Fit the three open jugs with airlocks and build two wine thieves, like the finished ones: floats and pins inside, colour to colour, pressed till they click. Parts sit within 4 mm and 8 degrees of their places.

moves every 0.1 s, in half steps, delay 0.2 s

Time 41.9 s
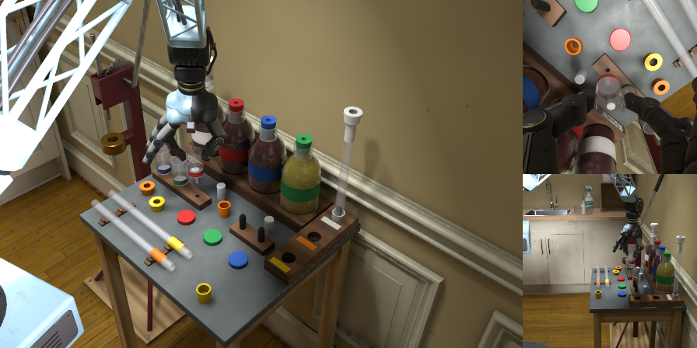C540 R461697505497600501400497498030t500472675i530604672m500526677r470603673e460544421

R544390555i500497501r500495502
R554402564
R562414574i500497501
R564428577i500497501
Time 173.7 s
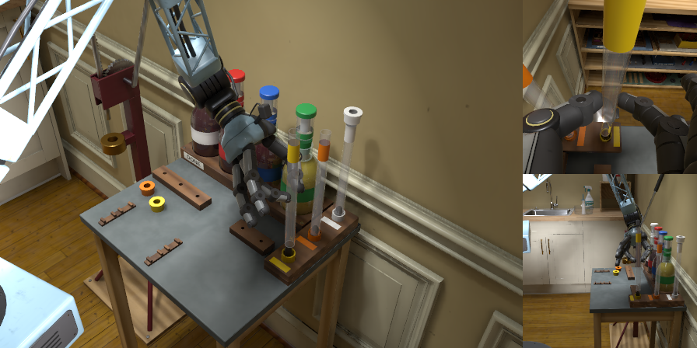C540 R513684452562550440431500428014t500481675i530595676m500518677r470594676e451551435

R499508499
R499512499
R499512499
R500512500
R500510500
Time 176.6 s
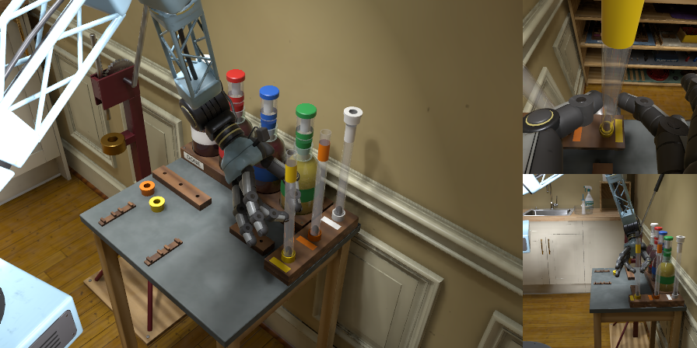C540 R513699452563549440431501428014t500481674i530595676m500518677r470594676e454562443

R500522497
hold
hold
R499512499t500519492m500469486
R497506500t500503499m500494499
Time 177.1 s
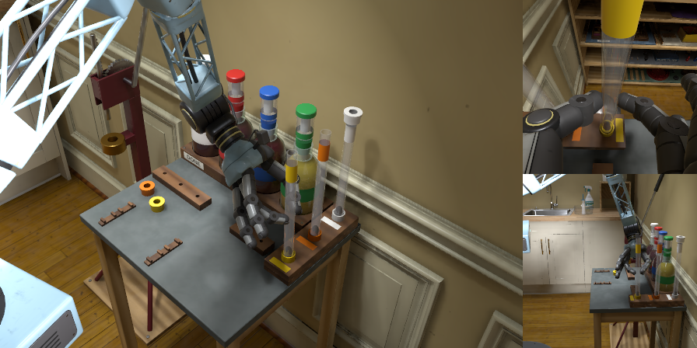C540 R513699452563549440431501428014t500481674i530595676m500518677r470594676e454562443

R497504500t500499500m500499500
Rm500500499
Rt500500499m500500499
Rm500500499
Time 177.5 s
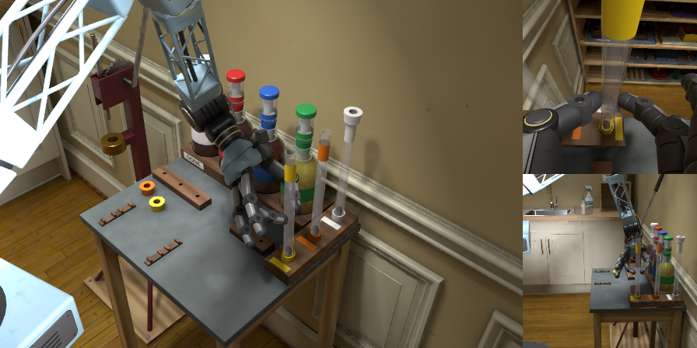C540 R513699452563550440431500428018t500479675i530595676m500520678r470594676e454562443

Rt500497500m500503500
Rt500491501i500514493m500509501r500514493
Rt500485501i500517491m500513500r500517491
R499498501t500486501i500520487m500513500r500517490
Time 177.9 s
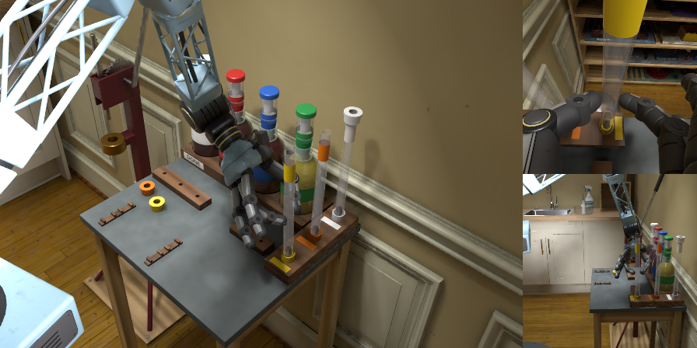C540 R513700452563550440431500428025t500476675i530598675m500524678r470598675e454562443

R489490511t500491501i500514490m500508500r500516489
R476482521i500512490r500513490
R464472532i500508494r500509493e486486497
R457470539503502503500i500505496e484484496
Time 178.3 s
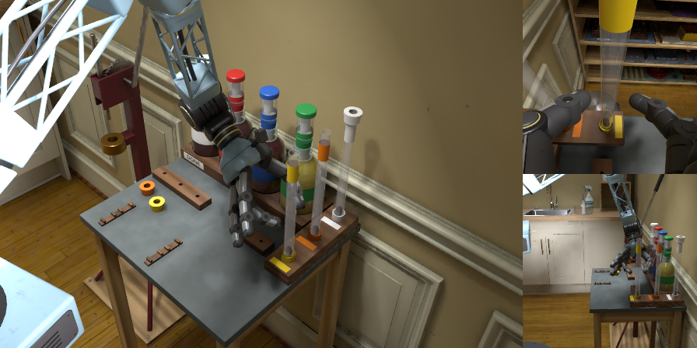C540 R510698454563550440431500428049t500463676i530619661m500536678r470621661e452561443

R438478549509506511500i500502498r500504496e483480495
R419490557514510517500e487478493
R404506560523514522500i500503497
R402524558527516527500i500503497r500505496
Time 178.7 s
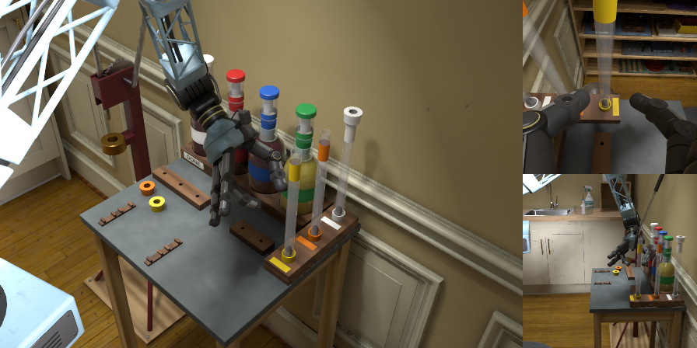C540 R498693464557557441428500430050t500463676i530621660m500536678r470622660e449557442

R404534555531518531500i500503497
R406538553536520532500i500503497r500503497
R409542548539520532500i500503497
R410544546540520531500i500503497
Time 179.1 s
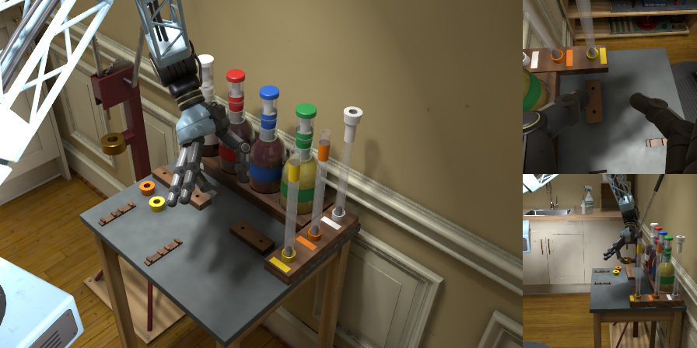C540 R477700476537578450420499440050t500463676i530620662m500536678r470625656e450554439

R410548546540522528500
R410550546541522526500i500503497
R410556543541520526500i500507494
R410558543540518525500i500507494
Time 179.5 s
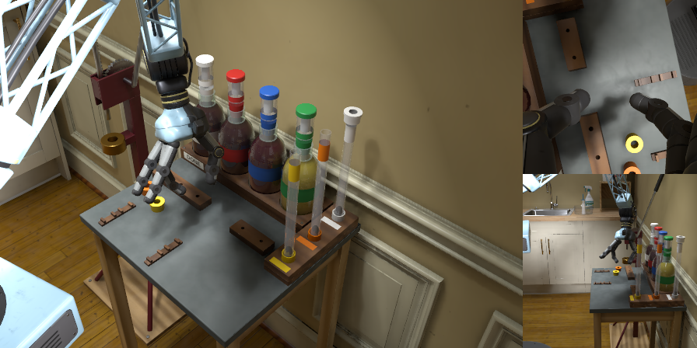C540 R458710486515594470412499452050t500463676i530618663m500536678r470625657e454553436

R411562542536516521500i500507493
R420562539530514515500i500503497
R442556527521510512500
R466546515514506508500
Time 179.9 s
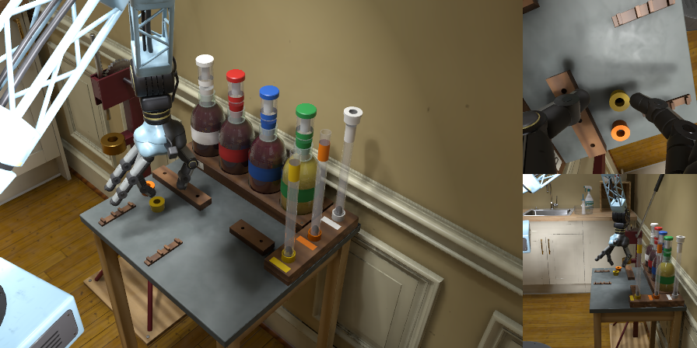C540 R440722496500600493408498462050t500463676i530624657m500536678r470625657e455557438

R489528506
hold
hold
hold
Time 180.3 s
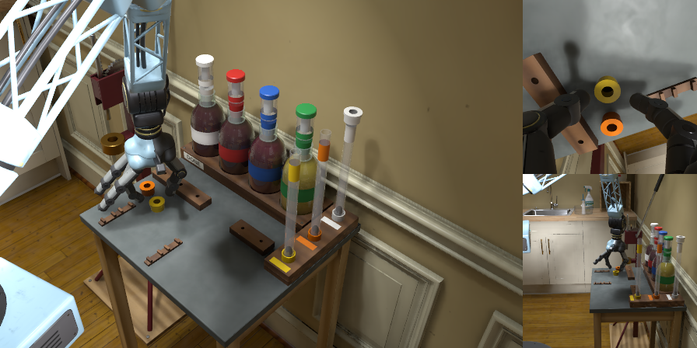C540 R435729498497600499407497464050t500463676i530625656m500536678r470625656e454560441

R501506499
R501512499
R503520497
R501524499
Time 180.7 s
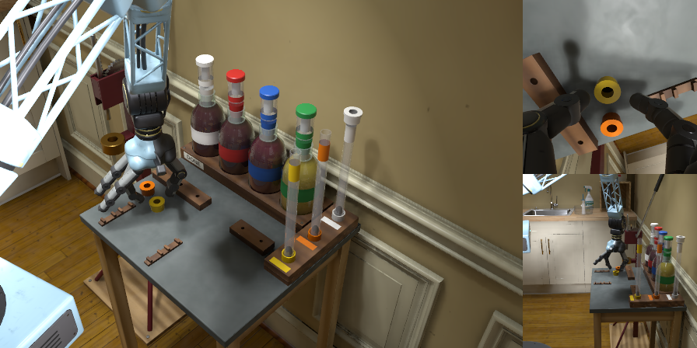C540 R436730498497600499407497464050t500463676i530625656m500536678r470625656e454561442

R500522500
R500518500
R500510500
hold
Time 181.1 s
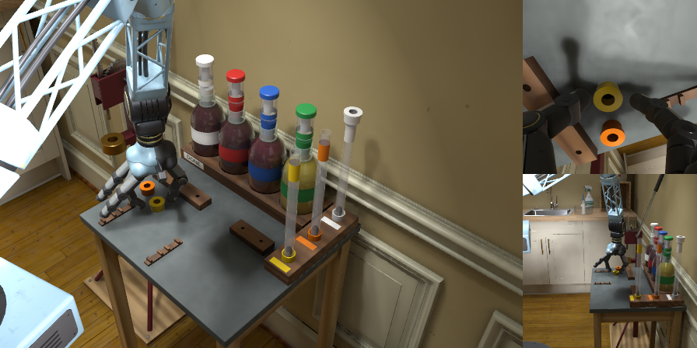C540 R436734498497600499407496464050t500463676i530625656m500536678r470625656e454564444

hold
R501500499
Rt500502500m500499500
Rt500505500m500495500
R501498501t500509500m500492500
Rt500505500m500490500
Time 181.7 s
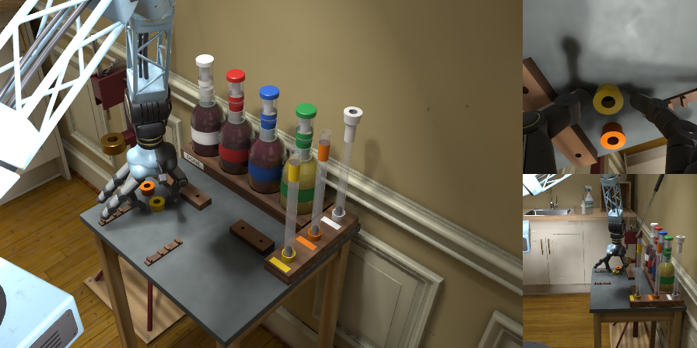C540 R436735498497600499407497464049t500463676i530625656m500535678r470625656e454564444

Rt500505500m500496500
Rt500502500m500500501
Rt500513496i500496503m500483494r500496503
Rt500525491i500493506m500463484r500493506
